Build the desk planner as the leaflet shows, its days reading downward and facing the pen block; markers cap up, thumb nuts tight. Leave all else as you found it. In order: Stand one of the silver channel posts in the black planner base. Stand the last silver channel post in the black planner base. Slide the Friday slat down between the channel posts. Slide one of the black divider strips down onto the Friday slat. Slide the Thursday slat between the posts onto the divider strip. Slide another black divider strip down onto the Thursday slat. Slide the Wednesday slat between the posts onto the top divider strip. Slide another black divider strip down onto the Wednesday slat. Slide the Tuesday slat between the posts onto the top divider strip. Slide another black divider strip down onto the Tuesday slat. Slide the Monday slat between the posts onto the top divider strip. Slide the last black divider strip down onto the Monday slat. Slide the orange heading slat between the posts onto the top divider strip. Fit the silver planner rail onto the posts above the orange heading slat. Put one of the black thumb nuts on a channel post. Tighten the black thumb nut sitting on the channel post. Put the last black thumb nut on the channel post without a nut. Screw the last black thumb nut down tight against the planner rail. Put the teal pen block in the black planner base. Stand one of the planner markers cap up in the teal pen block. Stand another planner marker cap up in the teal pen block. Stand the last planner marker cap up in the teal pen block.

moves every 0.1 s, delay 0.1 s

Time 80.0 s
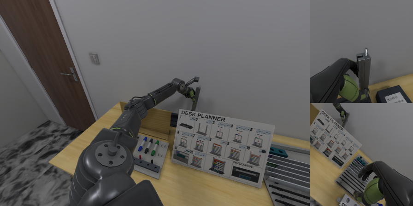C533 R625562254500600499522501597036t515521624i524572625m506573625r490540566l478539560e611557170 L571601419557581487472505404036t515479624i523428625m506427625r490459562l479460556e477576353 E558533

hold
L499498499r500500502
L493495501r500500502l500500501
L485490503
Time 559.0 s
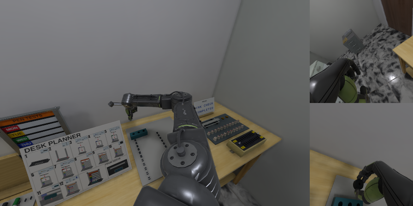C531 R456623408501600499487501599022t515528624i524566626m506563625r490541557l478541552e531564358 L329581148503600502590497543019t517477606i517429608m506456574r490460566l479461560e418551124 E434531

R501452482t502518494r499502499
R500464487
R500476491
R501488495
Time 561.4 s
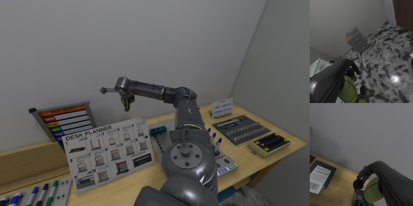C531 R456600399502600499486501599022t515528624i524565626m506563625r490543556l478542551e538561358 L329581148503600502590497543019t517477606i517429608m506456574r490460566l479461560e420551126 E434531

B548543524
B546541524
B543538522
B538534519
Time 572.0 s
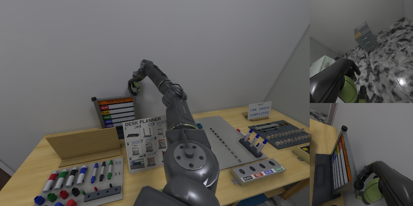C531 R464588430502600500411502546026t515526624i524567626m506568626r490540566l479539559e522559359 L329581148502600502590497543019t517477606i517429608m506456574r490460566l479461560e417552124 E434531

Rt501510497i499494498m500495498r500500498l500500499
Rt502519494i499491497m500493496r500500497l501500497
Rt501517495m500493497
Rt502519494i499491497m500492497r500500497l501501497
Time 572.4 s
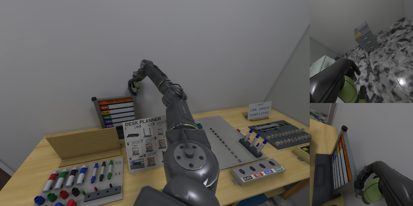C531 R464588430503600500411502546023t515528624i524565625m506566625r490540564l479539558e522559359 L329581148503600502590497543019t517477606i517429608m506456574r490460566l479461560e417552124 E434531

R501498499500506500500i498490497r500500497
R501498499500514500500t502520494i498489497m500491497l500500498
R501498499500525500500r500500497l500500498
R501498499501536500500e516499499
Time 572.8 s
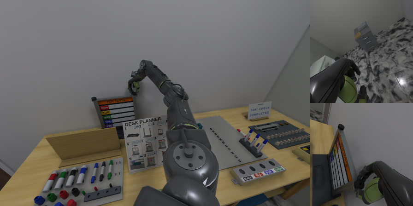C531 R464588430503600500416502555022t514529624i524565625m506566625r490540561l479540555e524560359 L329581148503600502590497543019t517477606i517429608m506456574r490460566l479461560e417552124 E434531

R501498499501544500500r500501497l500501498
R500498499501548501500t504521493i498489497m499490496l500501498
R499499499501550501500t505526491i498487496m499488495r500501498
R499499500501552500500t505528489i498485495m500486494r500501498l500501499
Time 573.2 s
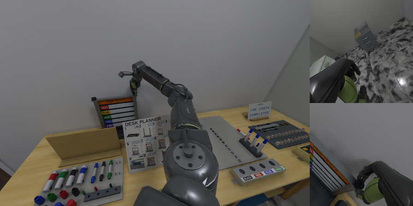C531 R464588430503600500463501593022t514529624i524565625m506566625r490541558l478540552e527559358 L329581148502600502590497543019t517477606i517429608m506456574r490460566l479461560e417552124 E434531

R500499500500552500500l500501499e457496502
R501499499500551500500i497485495r500501499
R501498499501544499500t505527490m499487495r500501499
R501498499500531499500t505525491i497486496
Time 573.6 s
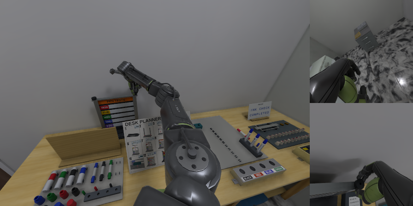C531 R464588430502600500539499592021t514529624i525565625m507566625r490542556l478542551e511558359 L329581148503600502590497543019t517477606i517429608m506456574r490460566l479461560e417552124 E434531

R502499498500518500500t505523492i497487496m499488496
R502499498500508500500t504517495i498490497m500492497
Rt504513497i498492498m500494498
Rt503513497
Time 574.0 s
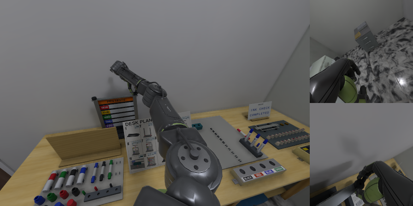C531 R464587430502600500565498576022t515529624i524565625m506566625r490543556l478542551e500556357 L330581148503600502590497543019t517477606i517429608m506456574r490460566l479461560e418552124 E434531

Rt503513497i499493498m500495498
Rt502507498i499496499m500497499
Rt500501500i500499500m500499500
Rt500498500i500502500m500502500
Rt500496500i500504500m500504500
R501499499t500493500i500508500m500508500r500499502l500499501
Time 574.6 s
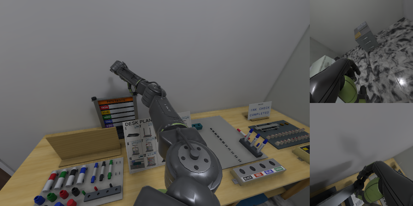C531 R464587430503600500565498576025t515526624i524566626m506567625r490543556l478542551e499556357 L329581148503600502590497543019t517477606i517429608m506456574r490460566l479461560e418552124 E434531

Rm500506500r500499504l500499504
Ri500504500m500503500l500499503
Rt500499500r500499506l501499505
R501499499500496500500
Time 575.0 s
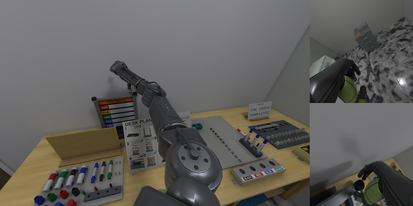C531 R464587430503600500565498576039t515520624i524574626m506574625r490542559l478540554e499556357 L329581148503600502590497543019t517477606i517429608m506456574r490460566l479461560e418552124 E434531

R501499499500489500500r500500503l500500503
R502499499500478500500r500500502l500500502
R502499499499464501500r500500502
R502498499499454501500
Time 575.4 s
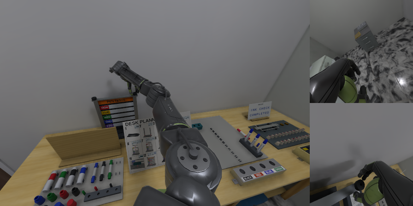C531 R464588430503600500551498586039t515520624i524574626m506574625r490541564l478540558e506558358 L329581148503600502590497543019t517477606i517429608m506456574r490460566l479461560e418552124 E434531

R502498499499450501500r500499501l501500501
R501499499499449500500i500499500
R500499499499449500500r500500501e527497498
R500498499499450501500l500499501
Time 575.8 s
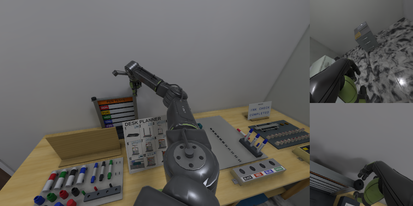C531 R464588430503600499481501598039t515520624i524574626m506574625r490540566l479540559e524560359 L329580148502600502590497543019t517477606i517429608m506456574r490460566l479461560e417552124 E434531

R501497500499453502500
R501498500500458502500
R500499499500468501500
R500499499500479500500
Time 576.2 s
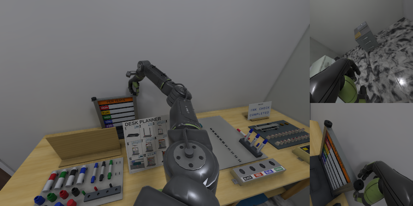C531 R464588430502600500422502563038t515520624i524573626m506574625r490540566l479539560e526559359 L329581148503600502590497543019t517477606i517429608m506456574r490460566l479461560e417552124 E434531

R501498499500490500500
hold
hold
R501499499
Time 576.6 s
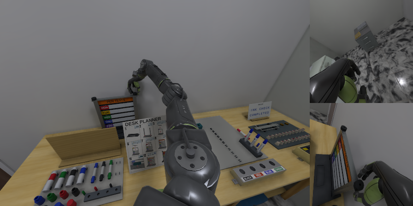C531 R464588430502600500412502547038t515520624i524573626m506574625r490540566l479539560e522558359 L329581148503600502590497543019t517477606i517429608m506456574r490460566l479461560e418552124 E434531

hold
hold
hold
R501500499
hold
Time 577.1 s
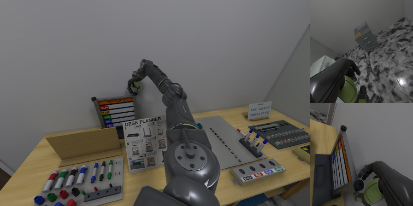C531 R464588430502600500412502547038t515520624i524573626m506574625r490540566l479539560e522558359 L329581148503600502590497543019t517477606i517429608m506456574r490460566l479461560e417552124 E434531

hold
R501498499t500501500i500498500m500499500
Rt500505500i500494500m500495500
Ri500494500m500495500
Rt500505500i500494500m500495500
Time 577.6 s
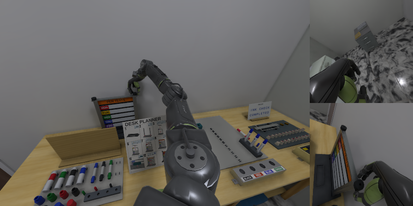C531 R464588430502600500412502547035t515521624i524571626m506572625r490540566l479539560e522558359 L329581148503600502590497543019t517477606i517429608m506456574r490460566l479461560e417552124 E434531

Rt500504500i500496500m500495500
Rt500504500m500495500
Rt501507499i499495499m500497499r500500499l500500499
Rt502518495i498490497m500493497r500500497l501500498
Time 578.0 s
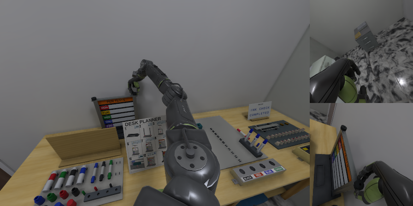C531 R464588430502600500412502547025t515525625i524566626m506566626r490540566l479539560e522558359 L329581148503600502590497543019t517477606i517429608m506456574r490460566l479461560e417552124 E434531

Rt503528489i498485494m499489494l501500497
R500499499500504500500t503526490i498486495r500500497
R500498499501512500500t503526491i498484495m500488495r500500497l501500497
R501498499501524500500t504528490i497483495m500487495
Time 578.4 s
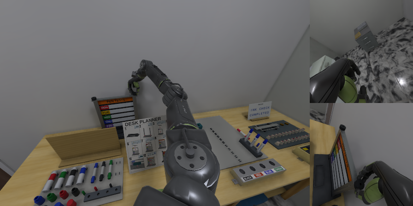C531 R464588430503600500414502551021t514528624i524564625m505564624r490540563l479539557e522559359 L329581148503600502590497543019t517477606i517429608m506456574r490460566l479461560e417552124 E434531

R501498499501536500500t504530489r500500497l500500497
R501498499500543500500t504526491i497485495m500489496r500500497
R500499499500547500500t503523493i498487496m500491497l500500498
R500499499501550500500t503518495i498489497m500493498r499501497l500501498e483499502
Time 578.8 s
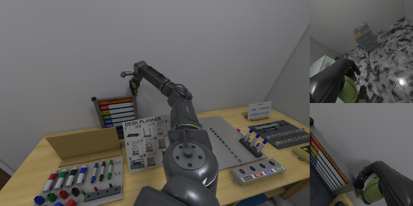C531 R464588430503600499454502589022t514528624i524564626m506564625r491540559l479539554e528559358 L329581148502600502590497543019t517477606i517429608m506456574r490460566l479461560e417552124 E434531

R500499499501551500500t503515496i498491497m500494498
R500499500501552500500t503513497i498492497m500495498
R500499500501551500500t503512497r500501499l500501499
R501499499501545500500t503513497i498492498
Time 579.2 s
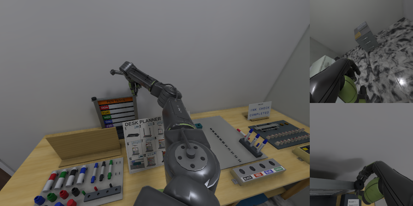C531 R464588431502600500528499596023t514527624i524564625m506565625r490541557l479540552e516559359 L329581148503600502590497543019t517477606i517429608m506456574r490460566l479461560e417552124 E434531

R501499498500532500500t503518495i498490497m500493497r500502499l500501499
R501499498499519499500t504522494i498488497m500491497l500501499
R501499498500509499500i498487496
Rt503521494
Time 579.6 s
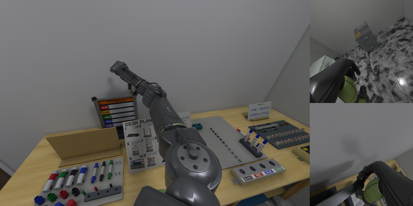C531 R464588430503600500565498576022t515528624i524565626m507565625r490543556l478541551e500557357 L329581148503600502590497543019t517477606i517429608m506456574r490460566l479461560e418552124 E434531

Rt503518495i498488497m499492497
Rt503516496i498489497m499493497
Rt503514496i498490497m499494497
Rt502513497i498491497m500495498
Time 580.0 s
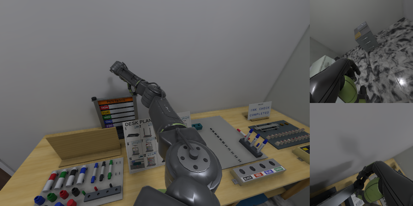C531 R464588430503600500565498576022t515527624i525564626m506565625r490543556l478541551e499557357 L329581148502600502590497543019t517477606i517429608m506456574r490460566l479461560e418552124 E434531

R501499498t502512497
hold
Rt502513496
Rt502514496i498490497
R501499499t502516496m500494498
Rt502515496
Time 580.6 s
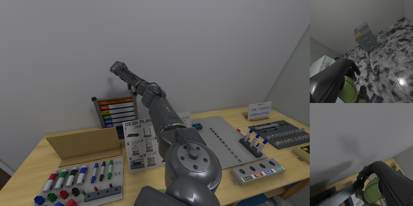C531 R464588430503600500565498576023t515527624i524565626m506565625r490543556l478541551e499557357 L329581148503600502590497543019t517477606i517429608m506456574r490460566l479461560e418552124 E434531

Rt501506499i499496499m500498499
Rt500499500i500501500m500501500
Rt500497500i500503500m500503500
Rt500495500i500504500m500505500
Rt500495500i500507500m500505500r500499504l500499503
Rt500498500i500505499
Ri500502499r500498507l501498506
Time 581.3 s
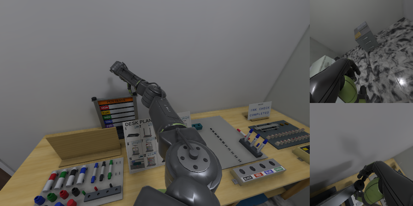C531 R464588430503600500565498576034t515522624i524571626m506570625r490542558l478541552e499557357 L329581148503600502590497543019t517477606i517429608m506456574r490460566l479461560e418552124 E434531

Rl501499503
R502499499500494500500r500501503
R501499499499485500500r500500502l500500502e520502505
R502499500499472501500r500500502l500500503
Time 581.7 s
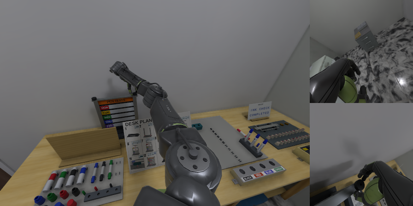C531 R464588430503600500560498580035t515522624i524572625m506571625r490541563l479539556e501558357 L329581148503600502590497543019t517477606i517429608m506456574r490460566l479461560e418552124 E434531

R502499500499459501500l500500502
R502499499499452500500r500499501l500500502
R501498498499449500500
R501498498499449501500
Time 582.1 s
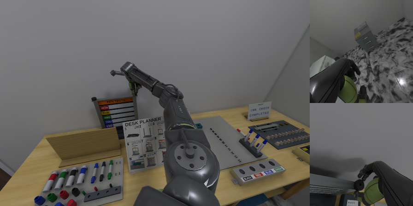C531 R464589430503600500502500600035t515522624i524572625m506571625r490540566l478539559e518560359 L329581148502600502590497543019t517477606i517429608m506456574r490460566l479461560e418552124 E434531

R501498499499450501500l501500500
R501498500500451501500
R501498500500454501500
R501498500500462501500
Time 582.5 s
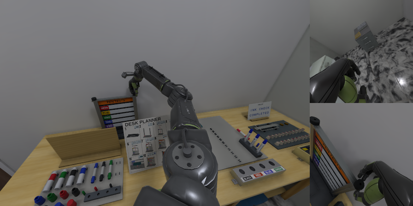C531 R464588430503600500434502575035t515522624i524572625m506571625r490540566l479539559e528560358 L329581148503600502590497543019t517477606i517429608m506456574r490460566l479461560e417552124 E434531

R500498499500472501500
R500499498500484501500
R501498499500493500500
R502498499
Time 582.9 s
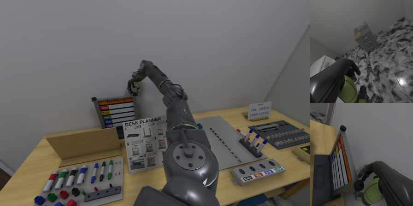C531 R464588430502600500412502547035t515522624i524572625m506571625r490540566l479539559e523560359 L329581148503600502590497543019t517477606i517429608m506456574r490460566l479461560e418552124 E434531

hold
hold
Rt500505500i500496500m500495500
hold
Rt500505500i500496500m500495500
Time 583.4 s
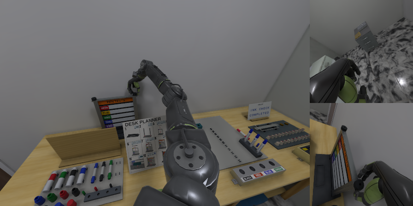C531 R464588430502600500412502547033t515523624i524571625m506570625r490540566l479539559e522559359 L329581148502600502590497543019t517477606i517429608m506456574r490460566l479461560e417552124 E434531

Rt500504500i500496500m500496500
Rt500499500i500496500
Rt501505499i499499500m500497499
Rt502517495i499495498m500493497r500500498l500500498
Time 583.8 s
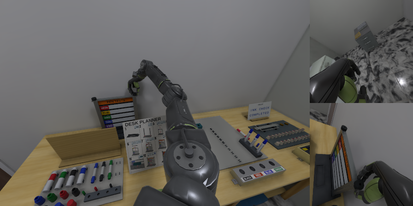C531 R464588430502600500412502547025t515526625i524566625m506566626r490540566l479539559e522559359 L329581148502600502590497543019t517477606i517429608m506456574r490460566l479461560e417552124 E434531

Rt503529490i498490497m500488495r500500497
R501499499500504500500t503530489i498487496m500486494r500500497l501500497
R501499499500512500500t503530489i498486496m499485494r500500497
R501499499500523500500t502522493i499490497m499488495r500500497l501500498e517499499
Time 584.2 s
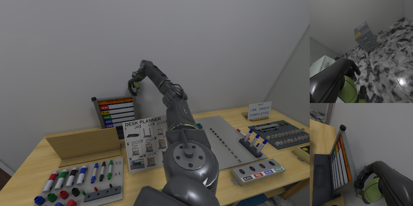C531 R464588430502600500414502551021t515529624i524565625m506565625r490540563l479539557e522559359 L329581148503600502590497543019t517477606i517429608m506456574r490460566l479461560e417552124 E434531

R501499499501534500500t502520494i499492498m500489496r500500497l500500498
R501499499501543500500t502517495i499493498m500491496r500500497l500500498
R500499499500549500500l500500498
R499499499500552500500t503518494m500490496r500501498l500501498
